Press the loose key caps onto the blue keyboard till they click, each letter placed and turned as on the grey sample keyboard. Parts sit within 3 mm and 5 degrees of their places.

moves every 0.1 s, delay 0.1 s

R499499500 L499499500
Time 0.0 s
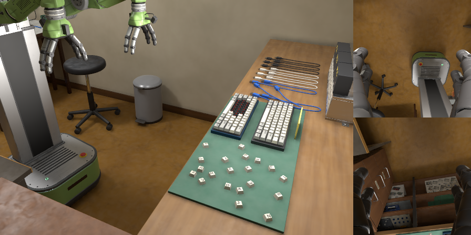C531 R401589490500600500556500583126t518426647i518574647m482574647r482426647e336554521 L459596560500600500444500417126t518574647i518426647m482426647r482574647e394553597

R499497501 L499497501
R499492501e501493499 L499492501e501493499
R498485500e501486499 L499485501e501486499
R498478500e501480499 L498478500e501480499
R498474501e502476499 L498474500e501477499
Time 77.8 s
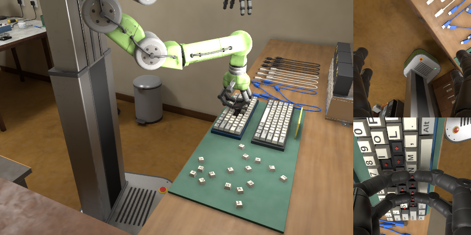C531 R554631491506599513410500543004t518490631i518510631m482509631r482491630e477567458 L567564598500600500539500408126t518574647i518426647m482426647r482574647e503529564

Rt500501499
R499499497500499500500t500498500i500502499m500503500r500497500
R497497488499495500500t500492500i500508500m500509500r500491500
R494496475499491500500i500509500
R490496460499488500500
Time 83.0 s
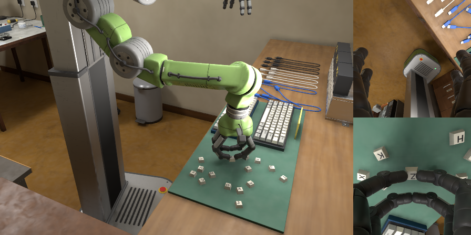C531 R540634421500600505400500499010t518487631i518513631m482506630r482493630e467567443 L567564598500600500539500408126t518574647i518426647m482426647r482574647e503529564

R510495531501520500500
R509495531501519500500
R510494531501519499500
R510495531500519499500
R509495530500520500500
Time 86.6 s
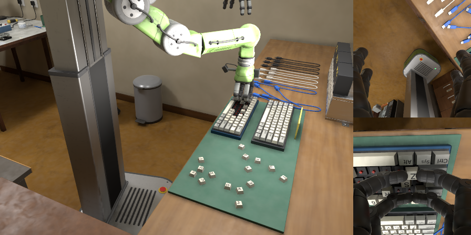C531 R566633506506600498542499591010t518487631i518513631m482506630r482493630e493561472 L567564598500600500539500408126t518574647i518426647m482426647r482574647e503529564

Rt500497500i500503500m500503500r500497500
Rt500496500i500504500m500503500r500497500
Rt500499500i500502500m500507500r500494500
Ri500499500r500494500
R498499499t500506499i500497499m500499500r500501500
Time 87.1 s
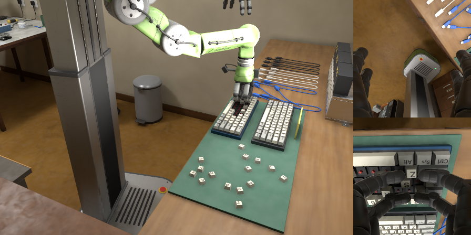C531 R566634506507600498542499591018t518483631i518517631m482510631r482489630e493561472 L567564598500600500539500408126t518574647i518426647m482426647r482574647e503529564

R498496499t500507499i500495499
R499493499499500499500t500506500i500495500
R501493498498501496500i500495500
R501495498496501494500t500500499i500498499m500497499r500502499
Rt500502498i500496497m500494497r500506497
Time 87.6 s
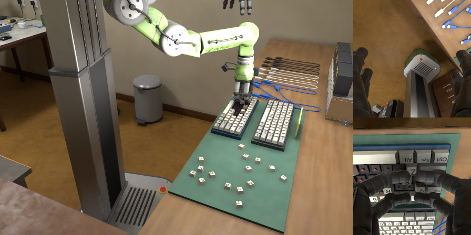C531 R566632506509600497542499591005t518491631i518511631m482509631r482490630e492562472 L567564598500600500539500408126t518574647i518426647m482426647r482574647e503529564

R500499499498500498500t500499500i500499500m500501500r500500501
R499501499t500500501m500502501r500499501
R499501499
R499501499
R499501499
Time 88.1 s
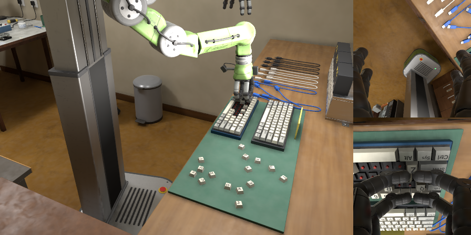C531 R566632506513599493543500591003t518491630i518509630m482509630r482491630e491562472 L567564598500600500539500408126t518574647i518426647m482426647r482574647e503529564

hold
hold
hold
R499499500501500500500
R499500500
R499506499
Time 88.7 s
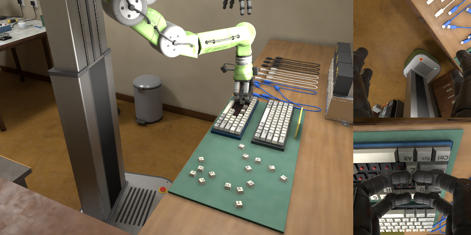C531 R566632506513599494543500591003t518491630i518510630m482509631r482491630e491562472 L567564598500600500539500408126t518574647i518426647m482426647r482574647e503529564

R499512499
R499510499
R498506499t500499502
R498497498i500501502
R498489498t500498503i500501503
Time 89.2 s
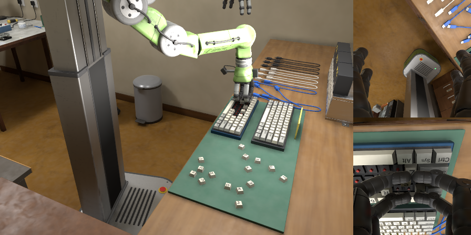C531 R567634506513599495542499591001t518492629i518509629m482509631r482491630e492562472 L567564598500600500539500408126t518574647i518426647m482426647r482574647e503529564

R499488499i500501502
hold
Rt500500499i500500499
Rt500501499
R499499497t500498499i500502499m500503500r500497500
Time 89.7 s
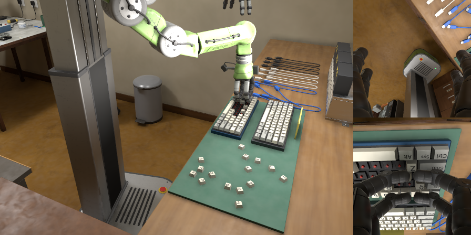C531 R566631506513599494543500591004t518490631i518510631m482509631r482491630e491562472 L567564598500600500539500408126t518574647i518426647m482426647r482574647e503529564

R500498488500502500500t500492500i500508500m500508500r500492500
R501496476501505501500i500508500m500508500r500492500
R503496461501507501500
R504497450500507501500
R503499446500506501500
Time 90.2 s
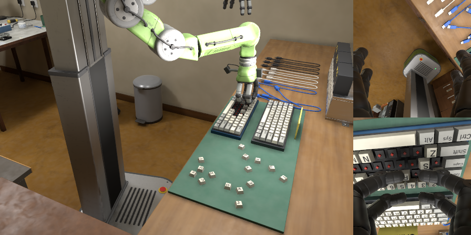C531 R568630494511599494549499587019t518483631i518517630m482517631r482483630e490564468 L567564598500600500539500408126t518574647i518426647m482426647r482574647e503529564

R504499446500506501500
R504501446500507501500
R505501446500507501500
R505501447500507501500
R504501447500507501500
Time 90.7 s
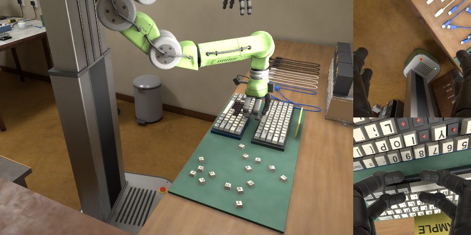C531 R570630466509599494559499581020t518482631i518518630m482518631r482482630e488566457 L567564598500600500539500408126t518574647i518426647m482426647r482574647e503529564

R504501446500506500500
R504501446500506500500
R504501446500507501500
R503501446500507501500
R504500446500507500500
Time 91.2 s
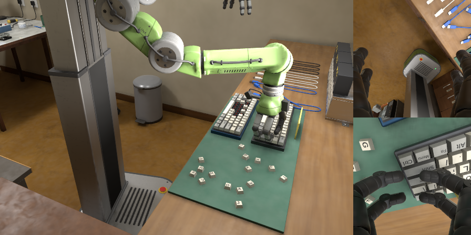C531 R573631438506600495568500573020t518482631i518518630m482518631r482482630e491565448 L567564598500600500539500408126t518574647i518426647m482426647r482574647e503529564

R503501447500507500500
R504504447500506501500
R504509447501506501500
R504510448501507500500
R503510452500507500500
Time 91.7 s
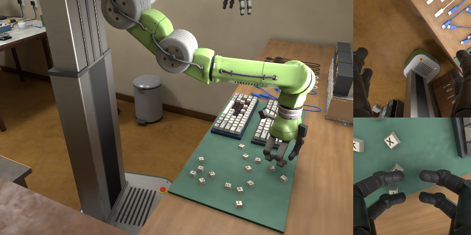C531 R576634411504600496576499565020t518482631i518518630m482518631r482482630e499560436 L567564598500600500539500408126t518574647i518426647m482426647r482574647e503529564

R502509463500506500500
R500507475500506500500
R499504488500504500500
hold
hold
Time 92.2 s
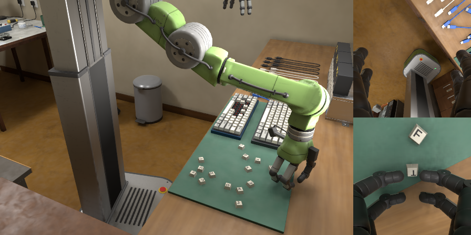C531 R577638396503600496582500557020t518482631i518518630m482518631r482482630e506553426 L567564597500600500539500408126t518574647i518426647m482426647r482574647e503529564

hold
hold
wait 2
R499499501
R499499501
hold
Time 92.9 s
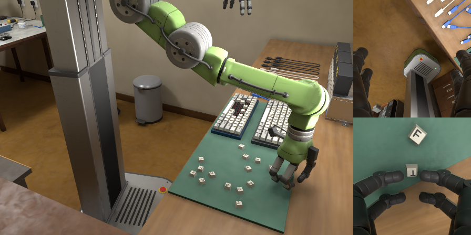C531 R577638396503600496582500557020t518482631i518518630m482518631r482482630e506553427 L567564598500600500539500408126t518574647i518426647m482426647r482574647e503529564

hold
R499503500t500506500i500495500m500495500r500505500
R499505500
R498504501t500506500i500495500m500495500r500505500
Rt500504500i500495500m500495500r500505500
Rt500498500i500500501m500495500r500505500
